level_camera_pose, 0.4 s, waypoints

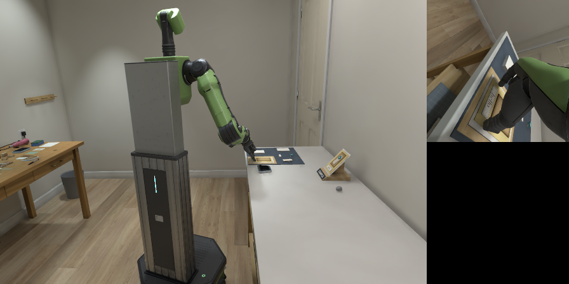R 222 541 1543, 48 87 -4, 8 1 100, 49, tips 14 3 124, 15 90 125, 6 43 74, -10 41 66. Base. Camera 561, -1 27 96, 100 4 0
R556635636548587496508501600049t500500500i500500500m500500500r500500500 B500500500

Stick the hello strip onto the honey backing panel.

R555629631550586490508508599049
